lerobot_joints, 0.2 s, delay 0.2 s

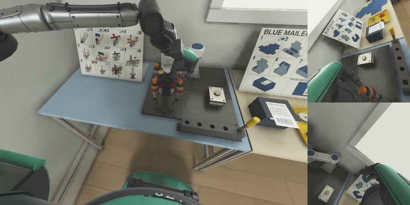R joints 117 44 -53 93 77 -115 42, 478 -213 498, 0 -1 -100, 100 0 0, 96, tips 15 -12 123, 21 106 124, 4 106 125, -13 107 122, -28 104 102. L joints 112 39 -98 110 93 -51 13, 468 -15 196, 0 0 -100, -49 87 1, 9, tips 15 -28 124, 16 -59 126, 7 -45 63, -10 -42 56, -22 -41 51. Torso joints 227. Base. Head 11 45. Camera 141 16 476, 59 14 -80, 19 -98 -3
{"right_j1.pos": 117.5, "right_j2.pos": 44.2, "right_j3.pos": -52.8, "right_j4.pos": 93.5, "right_j5.pos": 77.4, "right_j6.pos": -114.8, "right_j7.pos": 42.0, "right_grip.pos": 100, "right_thumb_x.pos": 14.9, "right_thumb_y.pos": -12.0, "right_thumb_z.pos": 123.1, "right_index_x.pos": 21.1, "right_index_y.pos": 105.6, "right_index_z.pos": 124.2, "right_middle_x.pos": 3.9, "right_middle_y.pos": 106.3, "right_middle_z.pos": 125.3, "right_ring_x.pos": -12.5, "right_ring_y.pos": 106.7, "right_ring_z.pos": 121.6, "right_little_x.pos": -28.1, "right_little_y.pos": 104.4, "right_little_z.pos": 102.2, "left_j1.pos": 112.1, "left_j2.pos": 38.7, "left_j3.pos": -98.4, "left_j4.pos": 110.0, "left_j5.pos": 92.6, "left_j6.pos": -50.6, "left_j7.pos": 12.8, "left_grip.pos": 10, "left_thumb_x.pos": 14.9, "left_thumb_y.pos": -27.8, "left_thumb_z.pos": 124.3, "left_index_x.pos": 15.9, "left_index_y.pos": -59.0, "left_index_z.pos": 125.7, "left_middle_x.pos": 6.9, "left_middle_y.pos": -45.4, "left_middle_z.pos": 62.9, "left_ring_x.pos": -9.8, "left_ring_y.pos": -41.6, "left_ring_z.pos": 55.9, "left_little_x.pos": -21.6, "left_little_y.pos": -41.4, "left_little_z.pos": 50.7, "t1.pos": 226.6, "forward.pos": 0.0, "left.pos": 0.0, "turn_left.pos": 0.0, "pan.pos": 11.1, "tilt.pos": 44.9}

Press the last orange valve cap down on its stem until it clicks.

{"right_j1.pos": 117.5, "right_j2.pos": 44.2, "right_j3.pos": -52.8, "right_j4.pos": 93.5, "right_j5.pos": 77.3, "right_j6.pos": -114.8, "right_j7.pos": 42.0, "right_grip.pos": 100, "right_thumb_x.pos": 14.9, "right_thumb_y.pos": -12.0, "right_thumb_z.pos": 123.1, "right_index_x.pos": 21.1, "right_index_y.pos": 105.6, "right_index_z.pos": 124.3, "right_middle_x.pos": 3.9, "right_middle_y.pos": 106.3, "right_middle_z.pos": 125.3, "right_ring_x.pos": -12.6, "right_ring_y.pos": 106.7, "right_ring_z.pos": 121.6, "right_little_x.pos": -28.1, "right_little_y.pos": 104.3, "right_little_z.pos": 102.2, "left_j1.pos": 112.7, "left_j2.pos": 39.5, "left_j3.pos": -97.4, "left_j4.pos": 110.7, "left_j5.pos": 93.1, "left_j6.pos": -51.0, "left_j7.pos": 12.8, "left_grip.pos": 15, "left_thumb_x.pos": 14.8, "left_thumb_y.pos": -26.9, "left_thumb_z.pos": 124.3, "left_index_x.pos": 14.8, "left_index_y.pos": -65.1, "left_index_z.pos": 125.5, "left_middle_x.pos": 6.9, "left_middle_y.pos": -44.9, "left_middle_z.pos": 67.5, "left_ring_x.pos": -9.8, "left_ring_y.pos": -41.1, "left_ring_z.pos": 59.0, "left_little_x.pos": -21.6, "left_little_y.pos": -40.4, "left_little_z.pos": 53.7, "t1.pos": 226.6, "forward.pos": 0.0, "left.pos": 0.0, "turn_left.pos": 0.0, "pan.pos": 11.1, "tilt.pos": 44.9}
